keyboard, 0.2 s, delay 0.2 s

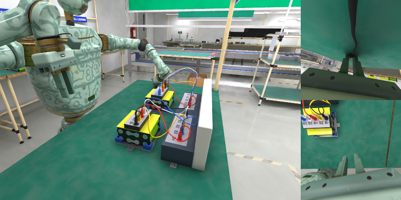R -250 179 452, 15 99 -3, -14 -1 -99, 20. L 49 415 1210, -27 70 66, -93 0 -37, 13. Base. Camera 431, 1 41 91, 100 -1 0

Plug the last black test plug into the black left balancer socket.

L> d1 r27 s2 e1 x12
